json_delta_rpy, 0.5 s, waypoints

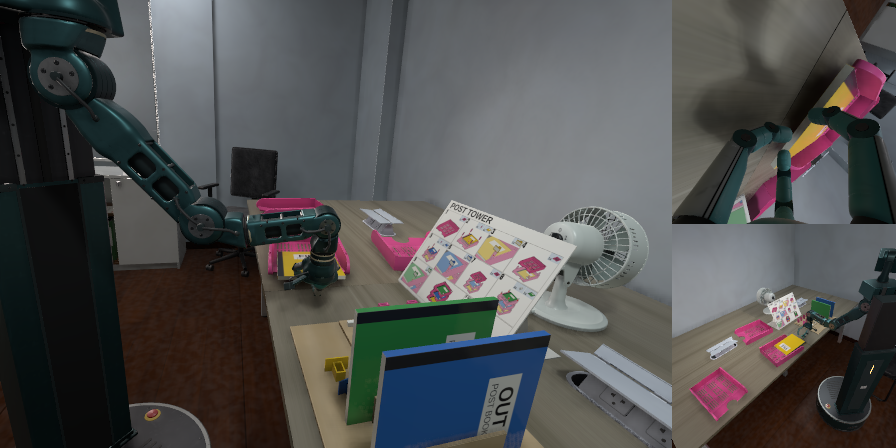R 399 381 782, -42 57 -71, -42 57 71, 39, tips 0 2 145, 35 20 152, -35 20 152. Base. Camera 818 -398 1211, -41 87 -27, 89 44 7

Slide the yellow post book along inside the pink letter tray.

{"arm": {"position": {"x": -27.3, "y": 36.4, "z": -7.1}, "rotation": {"roll": 0.0, "pitch": 0.0, "yaw": -0.5}, "thumb": {"thumb_x": 0.0, "thumb_y": 0.1, "thumb_z": 0.0}, "index": {"index_x": -0.2, "index_y": -0.5, "index_z": -0.1}, "middle": {"middle_x": -0.6, "middle_y": 0.5, "middle_z": -0.6}}}
